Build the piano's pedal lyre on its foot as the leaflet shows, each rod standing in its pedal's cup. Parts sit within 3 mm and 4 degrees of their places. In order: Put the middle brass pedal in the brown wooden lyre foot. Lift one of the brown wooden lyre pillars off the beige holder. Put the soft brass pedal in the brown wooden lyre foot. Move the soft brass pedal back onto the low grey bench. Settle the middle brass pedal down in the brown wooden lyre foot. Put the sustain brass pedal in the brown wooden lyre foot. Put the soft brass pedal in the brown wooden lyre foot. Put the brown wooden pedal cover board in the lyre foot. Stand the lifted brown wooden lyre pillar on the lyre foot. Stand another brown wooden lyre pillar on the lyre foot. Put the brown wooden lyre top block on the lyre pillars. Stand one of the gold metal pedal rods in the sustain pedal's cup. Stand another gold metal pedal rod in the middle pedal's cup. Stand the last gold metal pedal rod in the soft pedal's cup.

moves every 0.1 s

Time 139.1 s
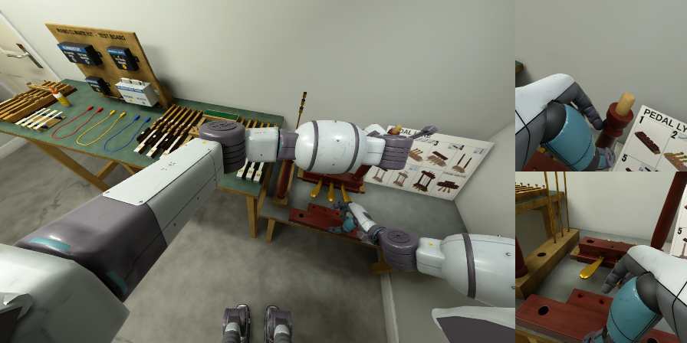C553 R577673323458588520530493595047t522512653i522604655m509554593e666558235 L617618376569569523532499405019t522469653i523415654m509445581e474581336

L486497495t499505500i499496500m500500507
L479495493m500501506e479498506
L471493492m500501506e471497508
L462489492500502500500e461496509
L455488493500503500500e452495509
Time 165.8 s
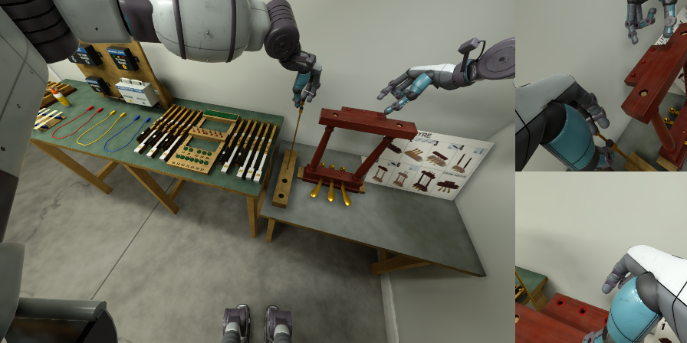C553 R611585394449586506518504598047t522512653i521604654m509554592e664546256 L537583398507600504428508431030t522467654i533417655m509417655e407514340

R544518524501491508500
R543524516504492510500m500500501
R542529507507492511500
R539535494510493510500
R534536484513494510500
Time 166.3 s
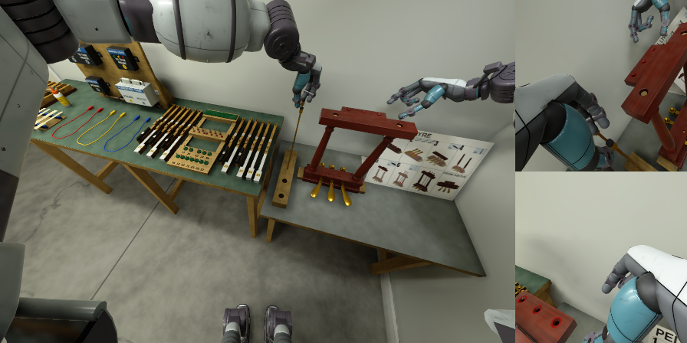C553 R635598402433574502500498600047t522512653i521604654m509554593e661556263 L537584398507600504428508431030t522467654i533417655m509417655e407514340

R530537475514495509500e503518480
R526535470513495508500e503517479
R522531471511496506500e501520481
R519528476509497505500e498525486
R516519485506497503500e496523494
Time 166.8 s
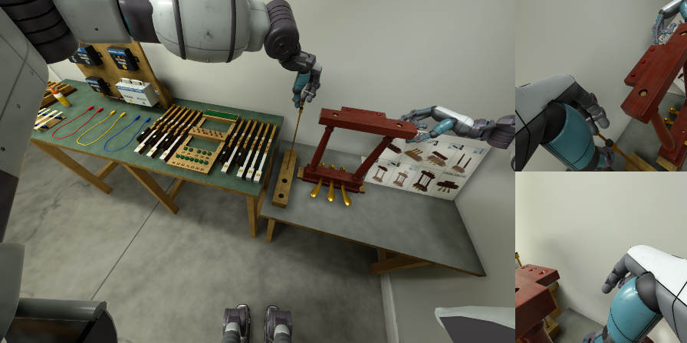C553 R648614389424564511494475597047t522512653i521604654m509554593e661567253 L537583398507600504428508431030t522467654i533417655m509417655e407514340

R513514492503497502500e494520502
R507507497e496512503
hold
hold
R499499500500500500500
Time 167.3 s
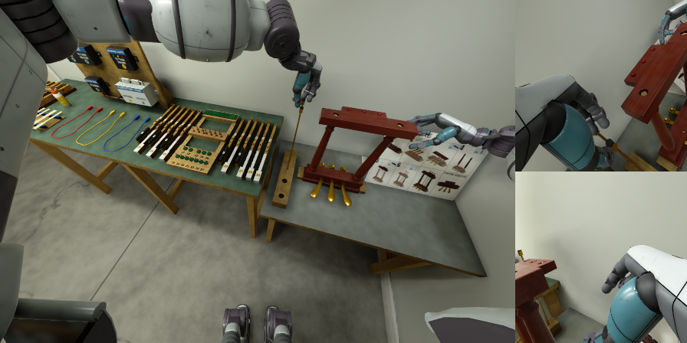C553 R651617387422562511492472596047t522512653i521604654m509554593e660572253 L537583397507600504428508431030t522467654i533417655m509417655e407514340

L500501500
L501508501
L501515501
L501519501
L500520500e502509502
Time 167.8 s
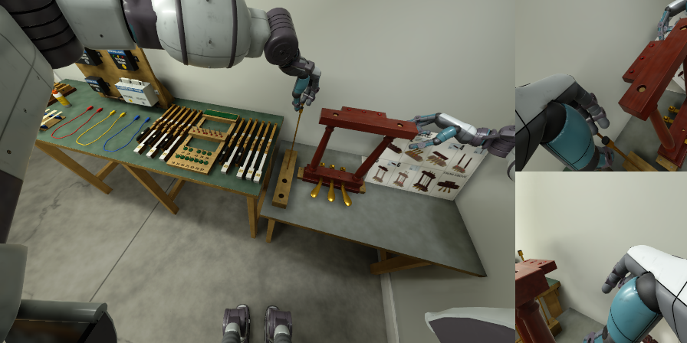C553 R651617387422562511492472596047t522512653i521604654m509554593e660572253 L537588398507600504428508431030t522467654i533417655m509417655e407517341

L500517500501500500500e501506501
L501512500e501505501
L501507500e501504501
L500503500
hold
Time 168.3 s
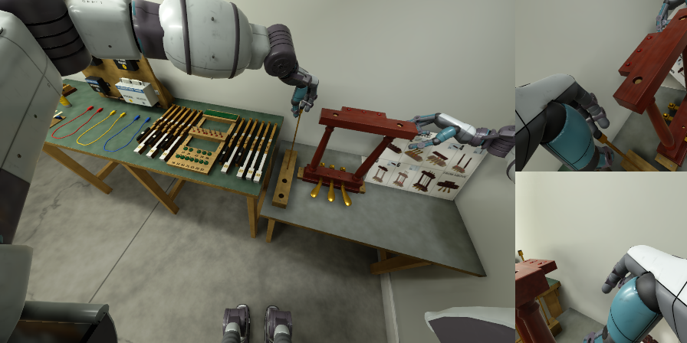C553 R651617387422562511492472596047t522512653i521604654m509554593e660572254 L538594398507600505428508431030t522467654i533417655m509417655e408519341

hold
Lt500498500i500503500m500502500
Lt500494500i500506500m500506500
Li500506500
Lt500495500i500506500m500506500
Lt500495500i500506500m500506500
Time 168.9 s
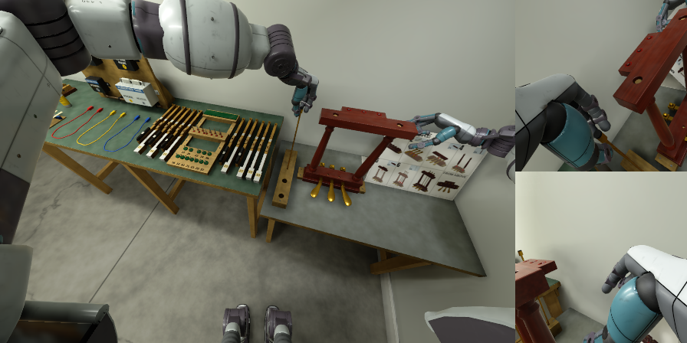C553 R651618387422562511492472596047t522512653i521604654m509554593e660572254 L538594398507600505428508431018t522462654i533423655m509423655e408519341

Lt500495500i500506500m500506500
Lt500495500i500507500m500506500
Lt500495500i500507500m500506500
Lt500495500i500507500m500506500
Lt500499499i500503499m500503499
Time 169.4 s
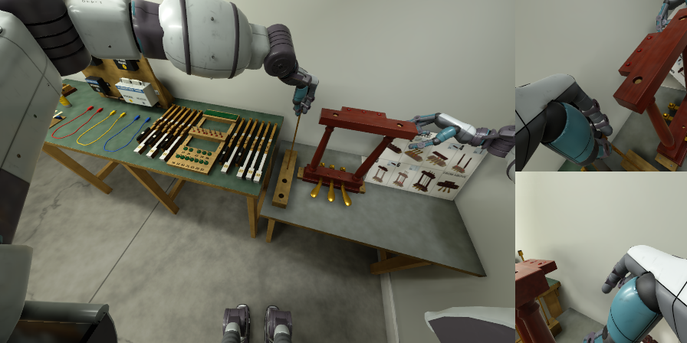C553 R651618387422562511492472596047t522512653i521604654m509554593e660572254 L538594398507600505428508431004t522456654i534432656m509431655e408519341

Lt500495498i499503498m500502498
Lt500490496i499505497m500504497
Lt501487496i499506497m499505497
hold
hold
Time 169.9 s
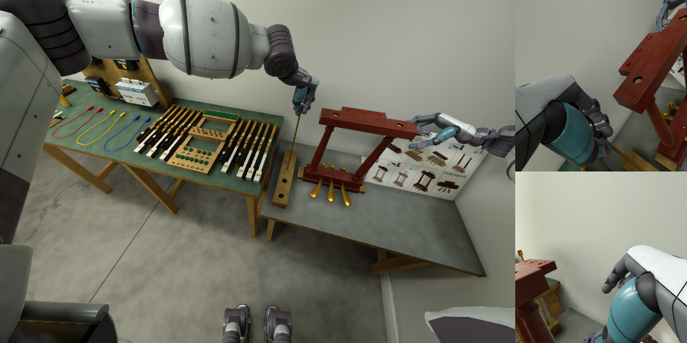C553 R651618387422562511492472596047t522512653i521604654m509554593e660572254 L538594398507600505428508431001t522454653i534434654m509432654e408519341

R498500501 L499499500m500505498 B500500499
R495500504500499500500 L495500501500499500500 B500500497
R491500509 L490500502500498500500 B500500493
R486500513500498500500 L485500503500498500500 B500500489
R482500515500497500500 L482499504500497500500 B500500485
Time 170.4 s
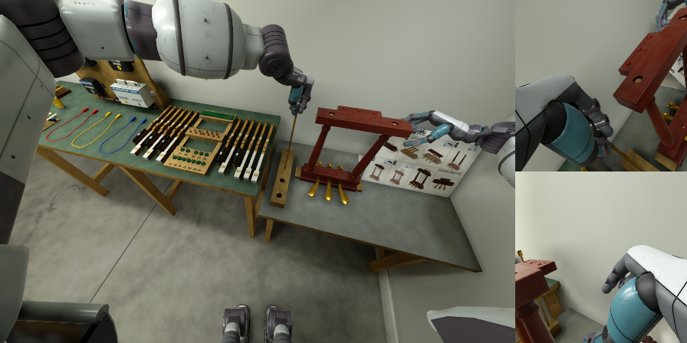C553 R647618391422562509490472596047t522512653i521604654m509554593e658574258 L533594399507600505429508430000t522454653i534434654m509432654e404520340

R479500518500496500500 L478499505500496500500e484498494 B500500483
R477500520500496500500 L475499504500496500500e482497493 B500500480
R473500522500496500500 L473500504500496500500e479498491 B500500479
R472500522500496500500 L472500504500496500500e479500491 B500500478
R471499522500496500500 L471499505500495500500e479499490 B500500478
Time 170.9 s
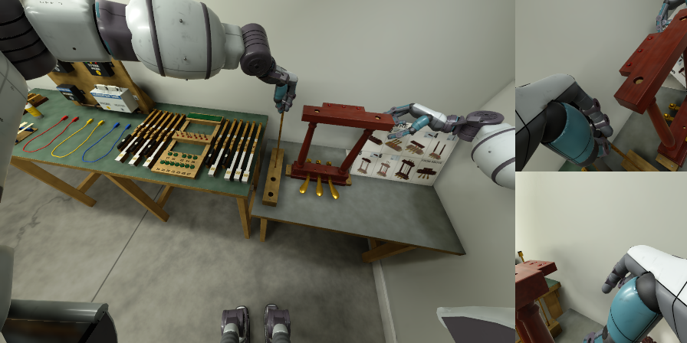C553 R634617402421562504483472595047t522512653i521604654m509554593e653578270 L519594402507600506435509425000t522454653i534434654m509432654e394519336

R471502520500496500500 L472501503499496500500e481500491 B500500478
R473499520500496500500 L474499502500496500500e481499490 B500500479
R476500517500496500500 L476500502500496500500e482500491 B500500480
R478499515500497500500 L479500501500497500500e485500492 B500500483
R482501511500498500500 L482500501500497500500 B500500486
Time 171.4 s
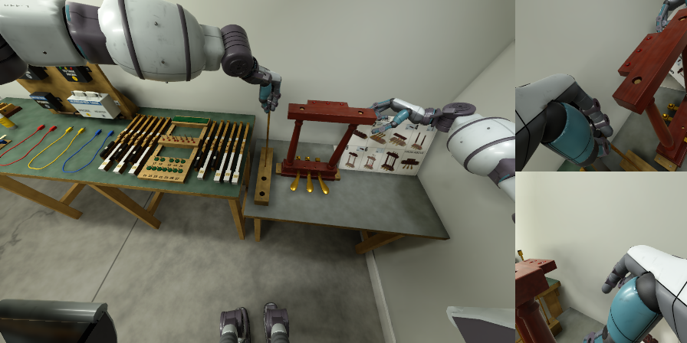C553 R620618410421562498476473593047t522512653i521604654m509554593e646580280 L507594402506600506440509420000t522454653i534434654m509432654e385519331

R487498509501498500500 L487498501 B500500490
R491501505 L492500500 B500500494
L497500500
R499499501
hold
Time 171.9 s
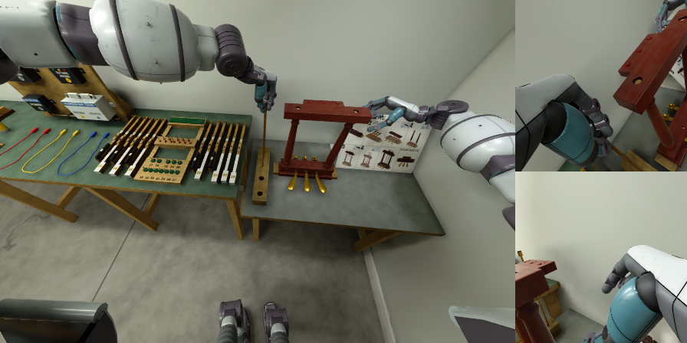C553 R617617412421562497475472593047t522512653i521604654m509554593e644581282 L504594403506600506441509420000t522454653i534434654m509432654e382520330

L500500500
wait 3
L500499500
L500497500
L500493500
L500490500
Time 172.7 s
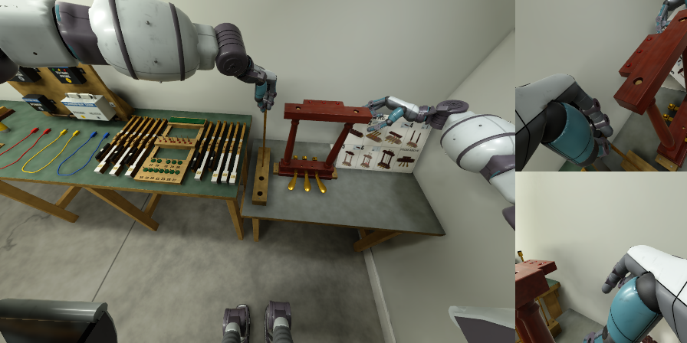C553 R617617412421562497475472593047t522512653i521604654m509554593e644581282 L504593403506600506441509420000t522454653i534434654m509432654e382519330

L500486500
L501482500
L501476500
L502472499499500500500e503484498
L504467498499499501500e505479498
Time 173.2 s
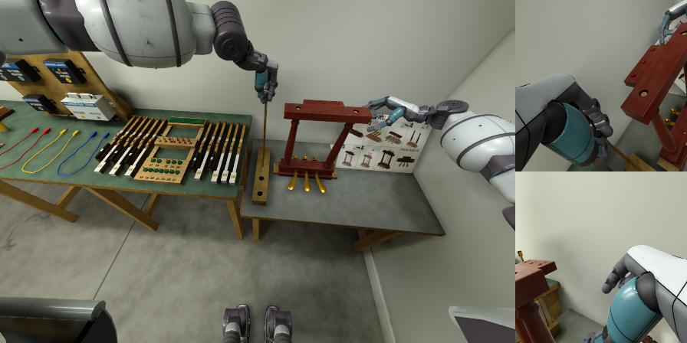C553 R617617412421562497475472593047t522512653i521604654m509554593e644581282 L504584403506600506441509420000t522454653i534434654m509432654e382514329

L507463496498499501500e507477498
L509460494497498502500
L511456493497498502500
L514455491496498502500e515475500
L517453490496498502500e519472500
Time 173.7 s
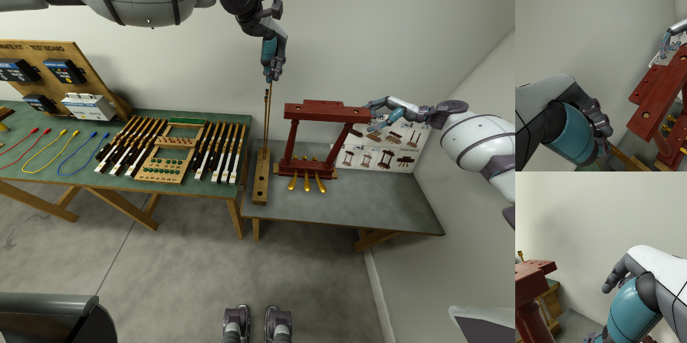C553 R617617412421562497475472593047t522512653i521604654m509554593e644581283 L509562399503600501444503418000t522454653i534434654m509432654e387502328

L520451490496497503500e524471501
L523451489495497503500e527471501
L525453490495497503500e531472502
L527452492495497503500e534471501
L529453494495497503500e537474502
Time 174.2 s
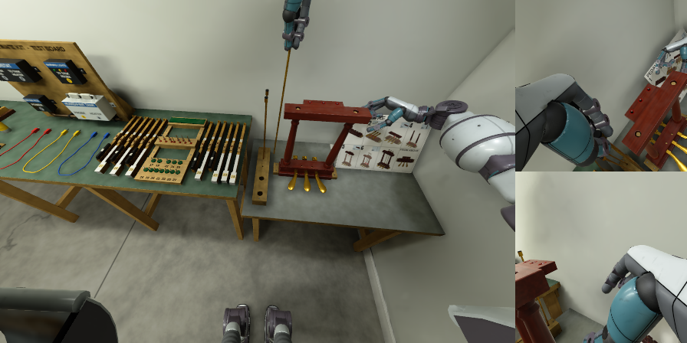C553 R617618413421562497475472593047t522512653i521604654m509554593e644581283 L521537394499600492448493415000t522454653i534434654m509432654e402488329

L530451496496498503500e540475500
L531454499498498502500e541478501
L532453502499498501500e540478498
L532455506e543480498
L533457509501499500500
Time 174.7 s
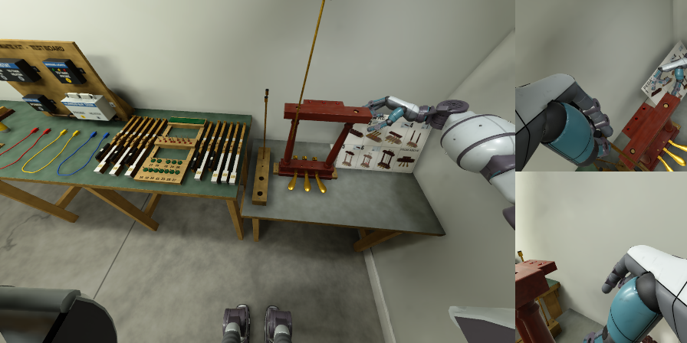C553 R617617412421562497475472593047t522512653i521604654m509554593e644581283 L535515393496599488451487414000t522454653i534434654m509432654e423476329

L535459512502499500500
L536462514504500499500
L537465516505500498500
L537470517506501498500e545491493
L536477517507501497500e542495495
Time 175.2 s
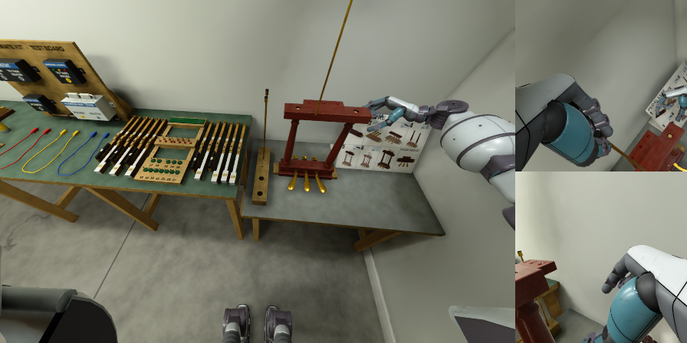C553 R617617412421562497475472593047t522512653i521604654m509554593e644581283 L554495400498600492451492413000t522454653i534434654m509432654e448471327

L534482517508501497500e537499496
L531490516507501497500e531503497
L528494515507501497500
L524500513506501497500
L520503511506501497500
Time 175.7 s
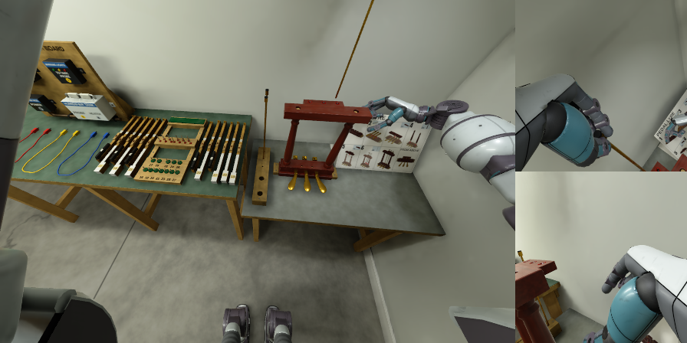C553 R617617412421562497475472593047t522512653i521604654m509554593e644581283 L570488408502600503449504414000t522454653i534434654m509432654e465472326

L516506509505501498500
L512507506504501498500
L508508504
L504507502
L502506501501500499500
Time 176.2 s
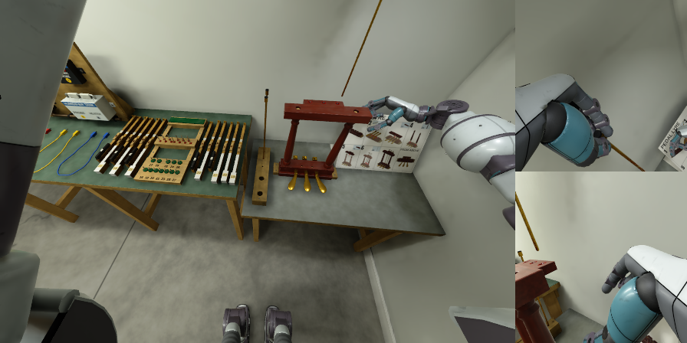C553 R617617412421562497475472593047t522512653i521604654m509554593e644581282 L578492412506599509448511415000t522454653i534434654m509432654e468475327

hold
L499502500
hold
hold
hold
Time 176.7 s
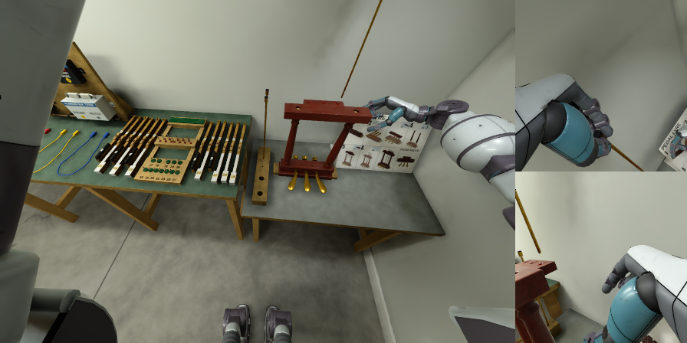C553 R617617412421562497475472593047t522512653i521604654m509554593e645581283 L578493412506599510449512415000t522454653i534434654m509432654e467475327

hold
L500500499
L499502499t502489497i498506498
L498503499
L498504499
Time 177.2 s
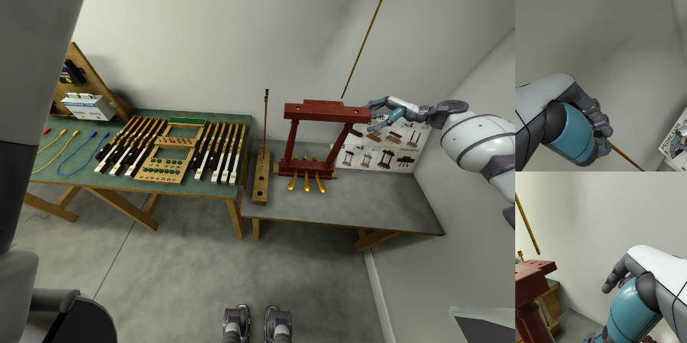C553 R617617412421562497475472593047t522512653i521604654m509554593e644581283 L578494412506599510449512415000t522454653i534434654m509432654e466475328

L498504499
L498504499
L498504499
L498504499
L498504499e496497499
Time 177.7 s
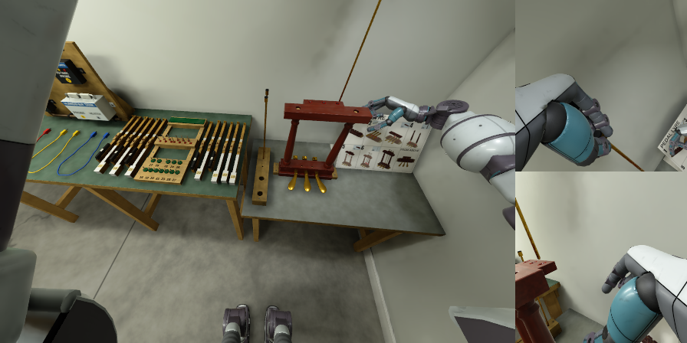C553 R617617412421562497475472593047t522512653i521604654m509554593e644581282 L577496412506599510449512415000t522454653i534434654m509432654e463476329

L498504499
L499503498
hold
L500501500
hold
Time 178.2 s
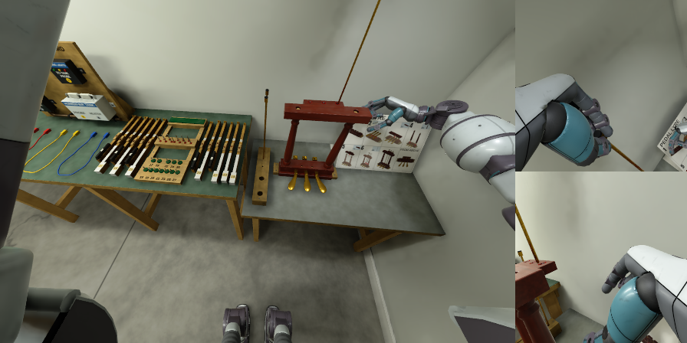C553 R617618413421562497475472593047t522512653i521604654m509554593e644581283 L576498411506599510449512415000t522454653i534434654m509432654e462475328

hold
hold
hold
L500501501
L500502502
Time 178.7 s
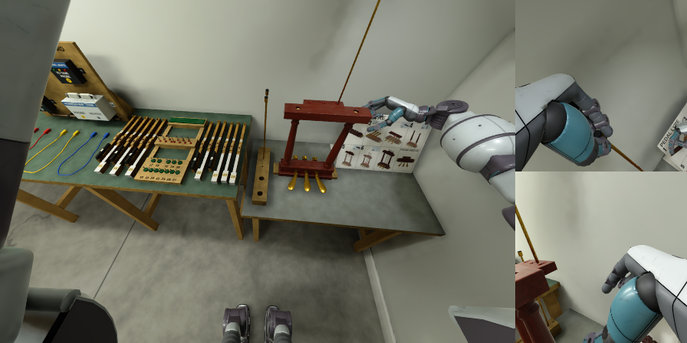C553 R617617413421562497475472593047t522512653i521604654m509554593e644581283 L576498412506599510449512415000t522454653i534434654m509432654e462476329

L500504502
L500505501
L500506500
L500505500
L500503500
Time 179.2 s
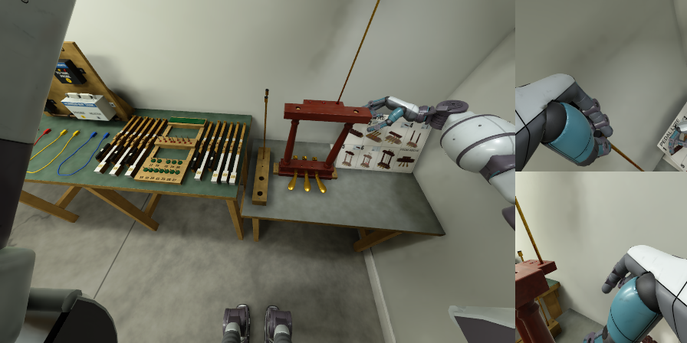C553 R617618413421562497475472593047t522512653i521604654m509554593e644581283 L576501412506599510449512415000t522454653i534434654m509432654e462477329

hold
hold
L500504500
L499509500500500501500e496509505
L499517500e496513509
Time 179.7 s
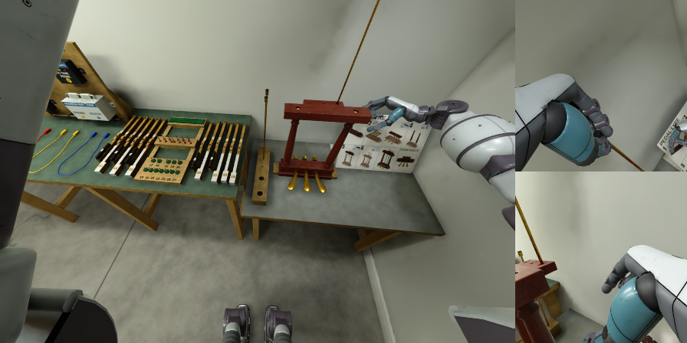C553 R617617413421562497475472593047t522512653i521604654m509554593e644581283 L576503412506599510448512415000t522454653i534434654m509432654e461478331

L500523501e493514509
L500528500
L500533500
L501536500
L501538500e492513507
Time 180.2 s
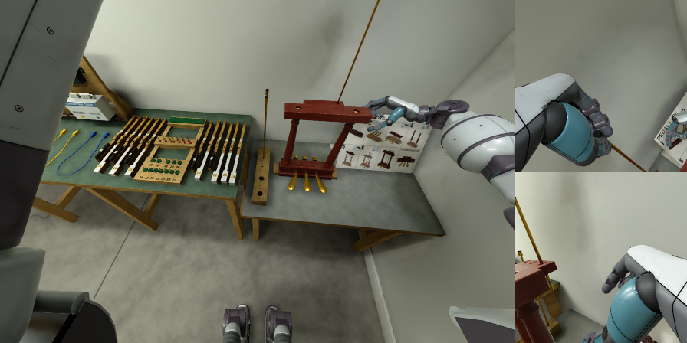C553 R617617412421562497475472593047t522512653i521604654m509554593e645581282 L576518412505599510449511415000t522454653i534434654m509432654e457485335

L501540500499500500500e495513507
L501540500e494513506
L501540500e496514507
L500541500e497516508
L501537501e497514506
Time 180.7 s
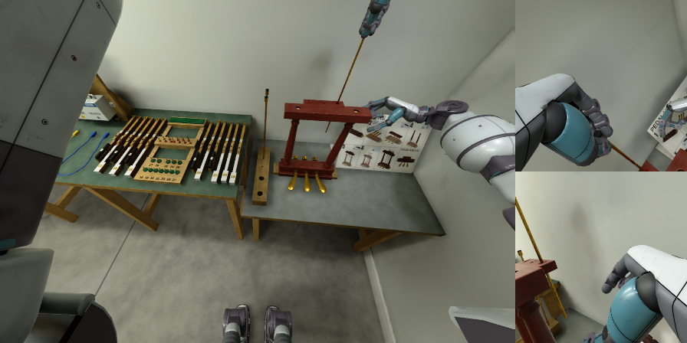C553 R617617412421562497475472593047t522512653i521604654m509554593e645581282 L577539412505599509449511415000t522454653i534434654m509432654e454493338

L500539500e498514506
L500540500
L501540500
L501539501
L501539500e501515505
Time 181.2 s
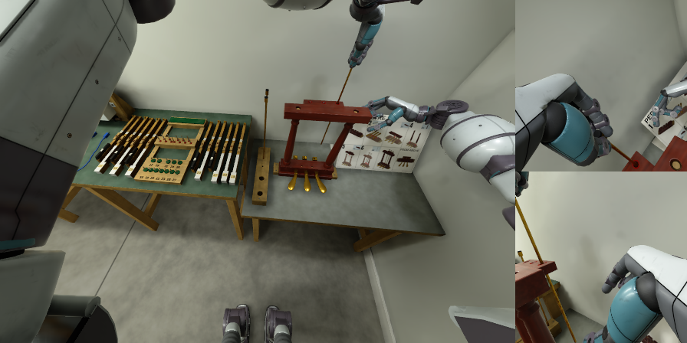C553 R617617412421562497475472593047t522512653i521604654m509554593e644581283 L577558413505599509449511415000t522454653i534434654m509432654e454502342

L500538500e503514505
L500536500499500501500e502516504
L500533500e502516504
L501528500e502513503
L501520500e501509502
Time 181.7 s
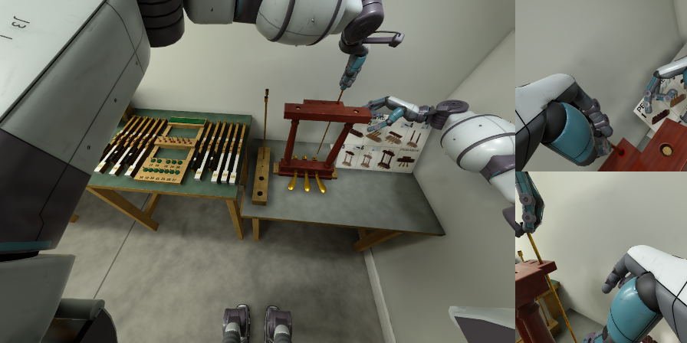C553 R617617412421562497475472593047t522512653i521604654m509554593e644581282 L577578413505600508449509415000t522454653i534434654m509432654e455510344

L500511500
L500505499
hold
hold
hold
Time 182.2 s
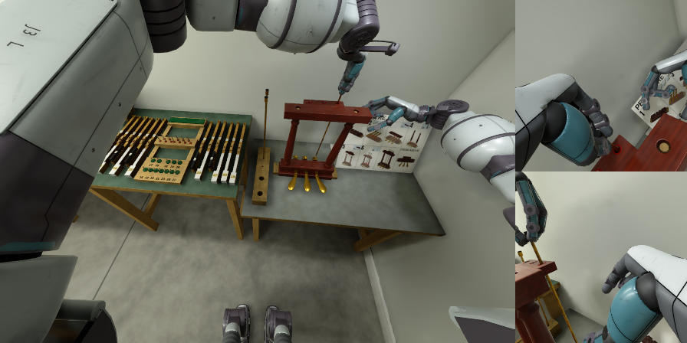C553 R617617412421562497475472593047t522512653i521604654m509554593e645581282 L578581413505600508449509415000t522454653i534434654m509432654e455511344

hold
L500500501
L500500501499500500500
hold
L501500501499500501500
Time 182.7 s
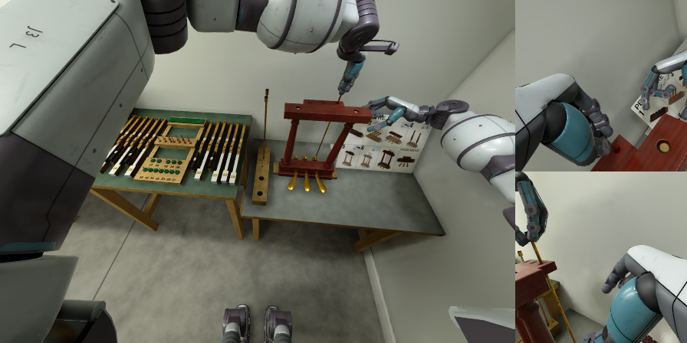C553 R617617412421562497475472593047t522512653i521604654m509554593e645581282 L578581413504600507449509415000t522454653i534434654m509432654e455511344

L501500501499500501500
hold
L500500500499500500500
hold
hold
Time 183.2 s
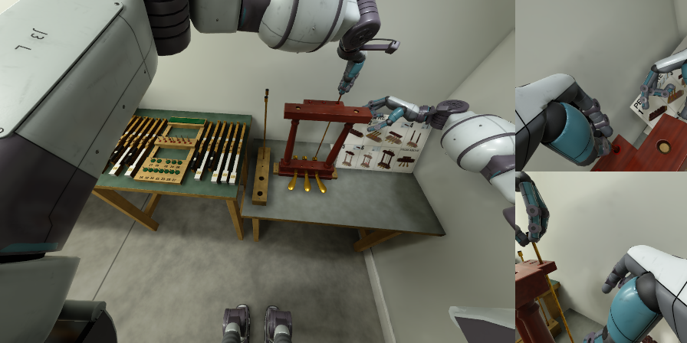C553 R617617412421562497475472593047t522512653i521604654m509554593e645581282 L578582413504600506449507415000t522454653i534434654m509432654e456512344

L500499500
hold
L500500500
L500503500
L500507500
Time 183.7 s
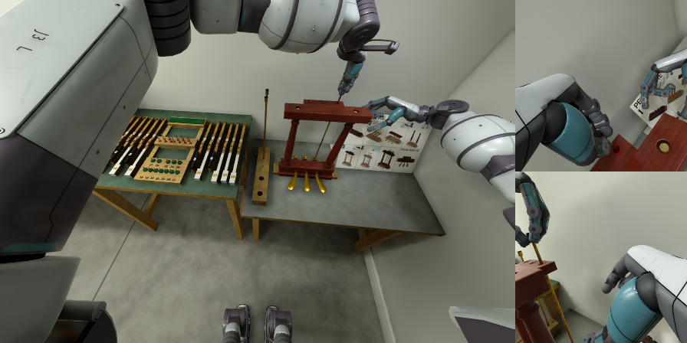C553 R617617412421562497475472593047t522512653i521604654m509554593e645581282 L578583414504600506449507415000t522454653i534434654m509432654e456512345

L500509500
L500510500
L500509500
L499508499
L499505499
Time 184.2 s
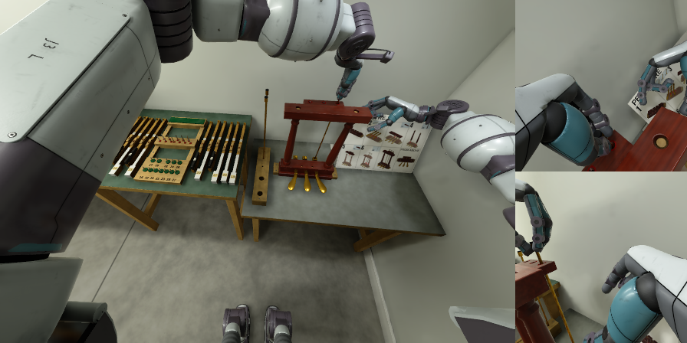C553 R617617412421562497475472593047t522512653i521604654m509554593e644581282 L578587413504600506449507415000t522454653i534434654m509432654e456515345

hold
L500500500
hold
Lt500492497i499504498m500503498
Lt500497499i500501499m500501499
L500499500t500501500i500499500m500499500
L500498500
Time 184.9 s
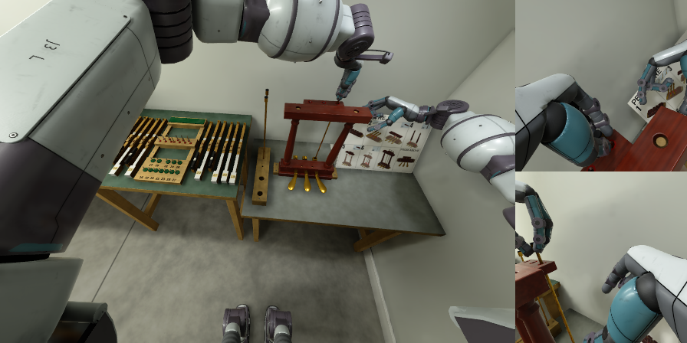C553 R617617412421562497475472593047t522512653i521604654m509554593e645581282 L578587413504600506449507415001t522454653i534433654m509432654e456515345

L500498500t500501500i500499500m500499500
L500497500t500501500i500499500m500499500
L500497499t500503500i500497500m500497500e501495499
L500496499t500507500i500490500m500492500
L500494499t500510500i500488500m500487500
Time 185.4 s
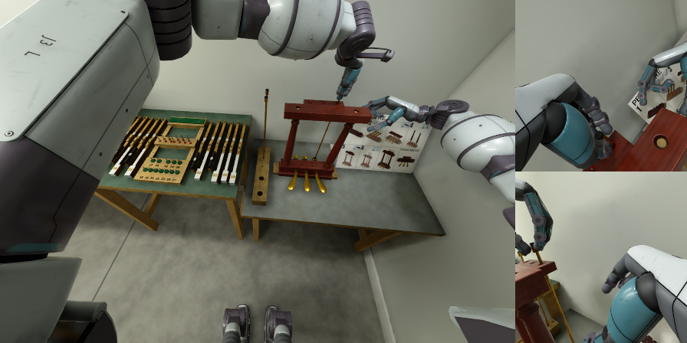C553 R617617412421562497475472593047t522512653i521604654m509554593e645581282 L578586413504600506449507415010t522458653i534428654m509427654e456514345

L500491500t500510500i499488500
L498488500t500505500m500494500
L492483500i499497500
L482481500
L466488502501501500500e467489499
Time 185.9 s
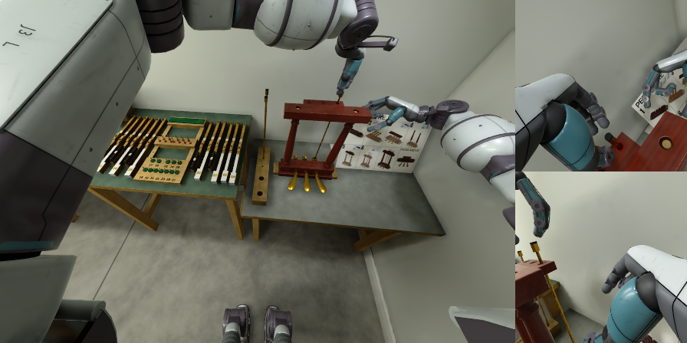C553 R617617412421562497475472593047t522512653i521604654m509554593e644581282 L574579413504600506449507415029t522467653i533417654m509417654e452510344

L452500503e455493499
L445507503e449498499
L444510503499501499500e448502498
L444508502499502500500e447502495
L445502502499502500500e448500492
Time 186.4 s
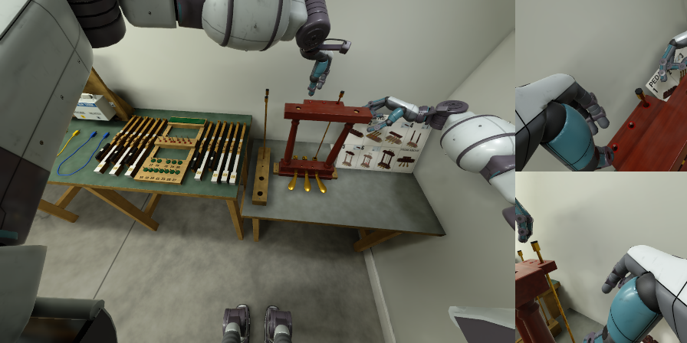C553 R617617412421562497475472593047t522512653i521604654m509554593e645581282 L548581415505600507447508416029t522467653i533417654m509417654e427509343

L445500501499502500500e450500490
L444499501499502500500e451501488
L444495501499502500500e451500485
L444495501499502500500e452501483
L449498501499503500500e458503484
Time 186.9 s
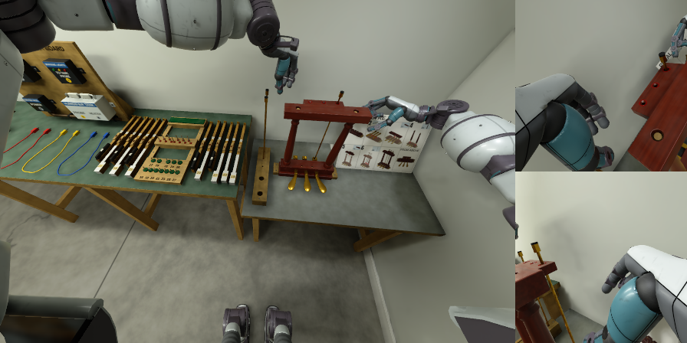C553 R617617412421562497475472593047t522512653i521604654m509554593e645581283 L519580415505600507444508418029t522467653i533417654m509417654e400510337

L456500502e466504486
L471507501499502500500e476506490
L484513501
L495510501
hold
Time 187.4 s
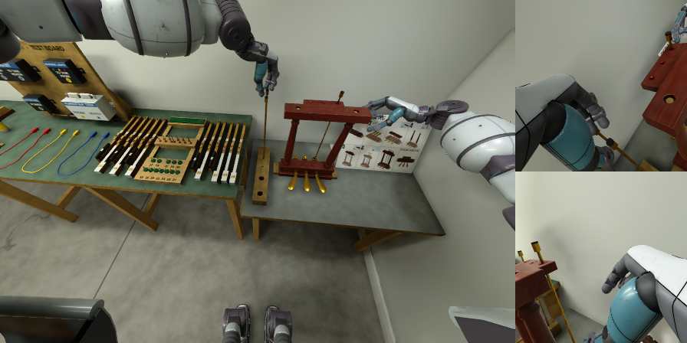C553 R617617412421562497475472593047t522512653i521604654m509554593e645581282 L505583416506600506441508419029t522467653i533417654m509417654e389513332

hold
hold
L500507500
L501515501
L502520502
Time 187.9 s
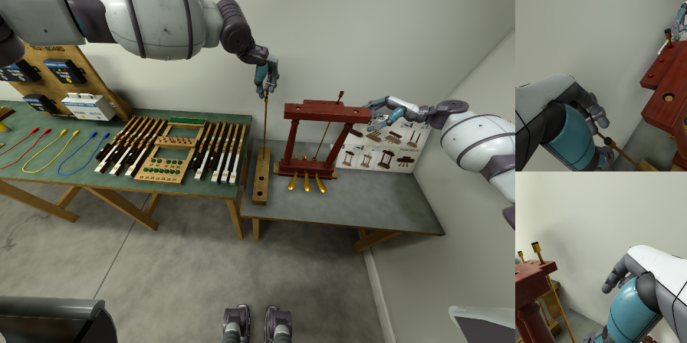C553 R617617413421562497475472593047t522512653i521604654m509554593e645581283 L505586416506600506441508419029t522467653i533417654m509417654e390514333

L502519502
L501516501
L501512500e501503501
L500506500
hold
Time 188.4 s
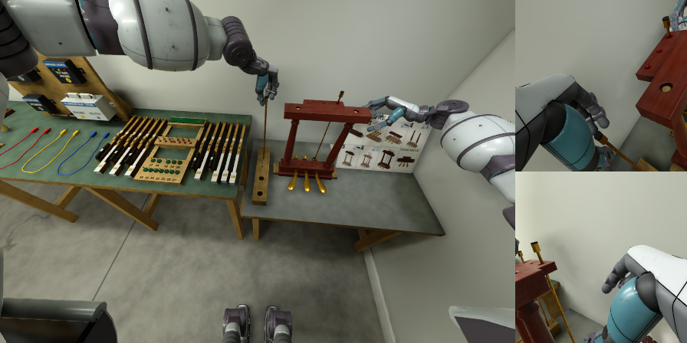C553 R617617412421562497475472593047t522512653i521604654m509554593e645581283 L506593417506600506441508419029t522467653i533417654m509417654e391517334

hold
hold
L500500500t500498500i500501500m500501500
Lt500495500i500504500m500505500
Lt500495500
Lt500495500i500504500m500505500
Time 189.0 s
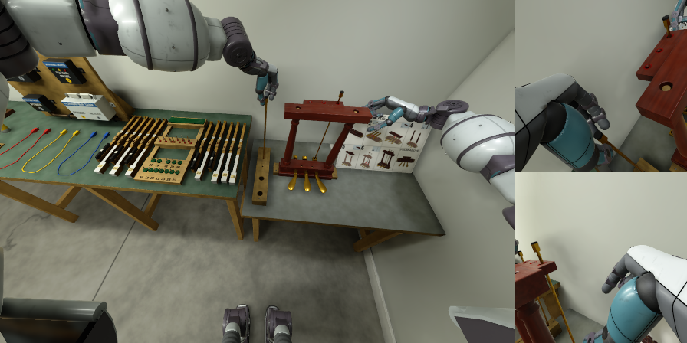C553 R617617412421562497475472593047t522512653i521604654m509554593e644581283 L505593417506600506441508419022t522463653i533420654m509421654e391517334

Lt500496500i500505500m500505500
Lt500496500m500505500
Lt500496500i500505500m500505500
Lt500496500i500505500m500505500
Lt499496500i500505500m500505500
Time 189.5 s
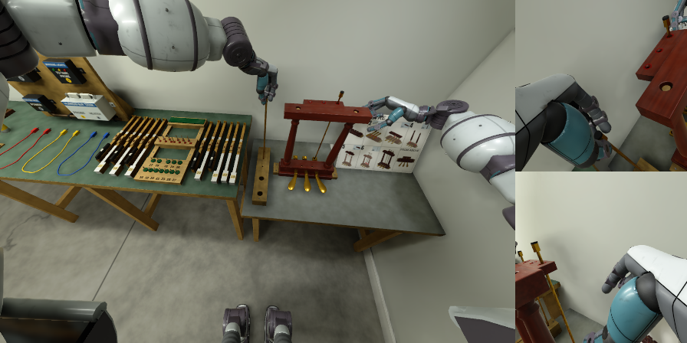C553 R617617412421562497475472593047t522512653i521604654m509554593e644581283 L505593417506600506441508419008t522456653i533427655m509429655e391517334

Lt499496500i500505500m500505500
Lt500496500i500505500m500505500
Lt500501500i500505500m500505500
Lt500498499i500502499m500501499
Lt500493498i499502499m500502498
